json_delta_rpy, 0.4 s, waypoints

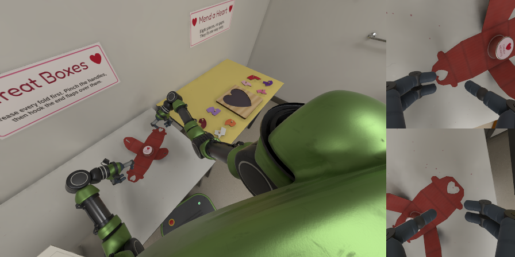R 648 -111 838, -1 27 -96, 3 -96 -27, 45, tips 0 -32 130, 12 30 130, -12 31 131. L 453 168 839, 7 -26 -96, 22 -94 27, 46, tips 0 32 130, 12 -31 130, -12 -31 130. Base. Camera 96 -37 1570, 49 -29 -82, -51 -86 0

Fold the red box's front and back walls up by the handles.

{"right": {"position": {"x": 49.7, "y": 16.6, "z": -37.6}, "rotation": {"roll": -7.5, "pitch": -0.6, "yaw": 1.3}, "thumb": {"thumb_x": 0.0, "thumb_y": 0.5, "thumb_z": -0.1}, "index": {"index_x": 0.0, "index_y": 0.2, "index_z": 0.1}, "middle": {"middle_x": 0.0, "middle_y": -0.7, "middle_z": 0.0}}, "left": {"position": {"x": -48.9, "y": -12.2, "z": -38.6}, "rotation": {"roll": 7.1, "pitch": 2.0, "yaw": 0.3}, "thumb": {"thumb_x": 0.0, "thumb_y": 0.2, "thumb_z": 0.1}, "index": {"index_x": 0.0, "index_y": 0.3, "index_z": 0.5}, "middle": {"middle_x": 0.0, "middle_y": 0.1, "middle_z": 0.0}}, "base": {"forward": -0.1, "left": 0.1, "turn_left": 0.0}}
